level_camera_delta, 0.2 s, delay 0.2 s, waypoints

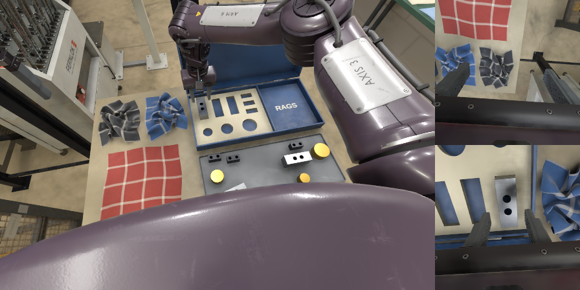R -62 535 473, 0 100 0, -98 0 -21, 50. L -412 280 249, 0 100 0, -98 0 -20, 110. Base. Head -11 63. Camera 635, 0 89 45, 100 0 0

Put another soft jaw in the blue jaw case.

R502499496501500500500 L501498499500500500500 B500500500 E500500
